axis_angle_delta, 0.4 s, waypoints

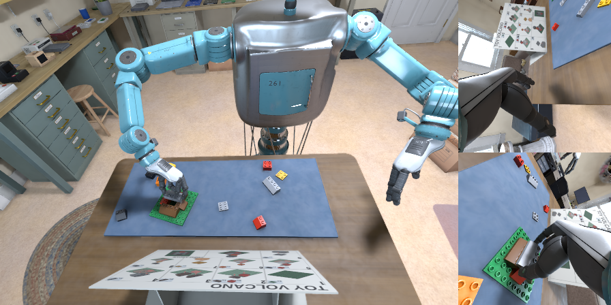R 478 -420 55, 28 -10 -96, 34 94 0, 41, tips 15 7 124, 15 80 125, 7 45 63. L 561 241 156, 28 20 -94, -57 82 0, 96, tips 15 12 123, 21 -106 124, 4 -106 125. Base. Camera 884 -181 685, -68 -6 -73, 1 100 -9

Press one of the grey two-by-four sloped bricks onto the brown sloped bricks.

right position: 0.0 0.0 -1.0; gripper: 2.4; thumb: 0.4 4.5 -1.1; index: 0.5 -4.1 -1.4; middle: 0.0 0.0 0.1
left position: 0.0 0.0 0.0
base: 0.0 0.0 0.0
